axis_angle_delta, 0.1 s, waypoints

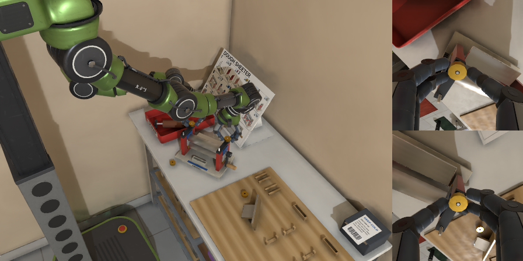R 605 -153 150, 0 0 -100, 84 -54 0, 25, tips 0 -22 145, 12 20 146, -12 20 147. L 532 5 151, -1 1 -100, 75 -67 -1, 25, tips 0 22 145, 12 -20 146, -12 -20 146. Base. Camera -94 -996 1223, 39 61 -69, 84 -55 0

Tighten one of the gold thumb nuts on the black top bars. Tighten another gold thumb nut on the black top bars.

right position: 0.0 0.1 -0.1; rotation: -0.01 0.17 0.99 2.2; gripper: 2.2; thumb: 0.0 -0.2 0.0; index: 0.0 -0.4 0.0; middle: 0.0 -0.5 0.0
left position: 0.0 0.0 -0.1; rotation: -0.17 -0.23 0.96 1.6; gripper: 2.2; thumb: 0.0 0.0 0.0; index: 0.0 0.4 0.0; middle: 0.0 0.4 0.0
base: 0.0 0.0 0.0
